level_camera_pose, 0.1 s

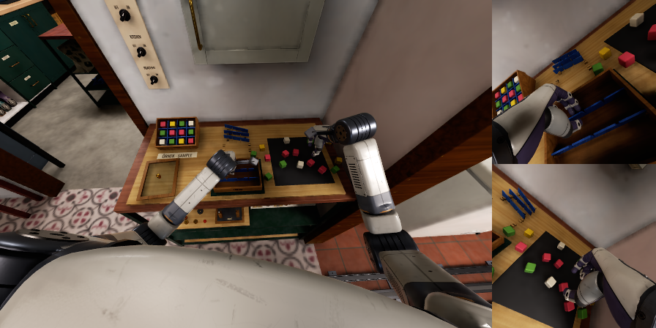R 258 489 424, 0 100 0, -4 0 100, 21, tips 15 21 124, 16 72 125, 6 44 75, -10 40 66, -21 39 59. L -60 606 403, 5 100 2, 9 2 -100, 13, tips 15 -33 124, 24 -61 125, 7 -61 125, -10 -40 64, -22 -40 58. Base. Camera 643, 0 81 58, 100 0 0
R565622356500600500496500600021t500500500i500500500m500500500r500500500l500500500 L485652351505600502509502400013t500500500i500500500m500500500r500500500l500500500 B500500500

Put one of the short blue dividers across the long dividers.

Lr500500502l500500501
